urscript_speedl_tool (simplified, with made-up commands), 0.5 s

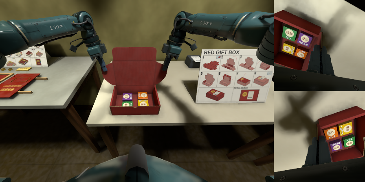R 147 267 482, -21 98 -4, -6 -6 -100, 2. L -168 265 471, 21 98 -1, -21 6 98, 2. Base. Head 0 42. Camera 457, 0 67 74, 100 0 0

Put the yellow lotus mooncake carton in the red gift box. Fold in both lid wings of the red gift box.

right: speedl(in_tool([-0.007, 0.032, 0.000, 0.15, 0.01, 0.69]), a=5)
right: rq_move(255)
left: speedl(in_tool([-0.005, -0.030, 0.000, -0.14, 0.01, -0.64]), a=5)
left: rq_move(255)
set_base([0.000, 0.000, 0.000])
set_head([0.00, 0.00])
